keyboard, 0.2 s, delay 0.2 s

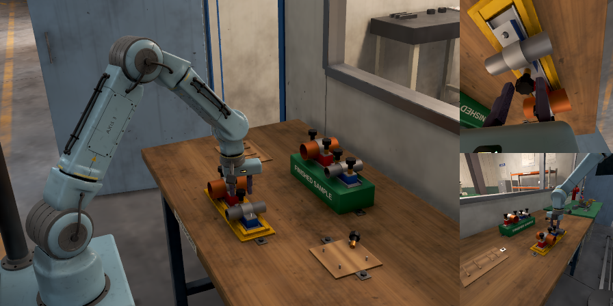R -25 685 1265, 0 100 0, -99 0 -17, 37. Base. Camera 774, -2 41 91, 100 6 0

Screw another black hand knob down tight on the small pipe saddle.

> d6 s3 q22
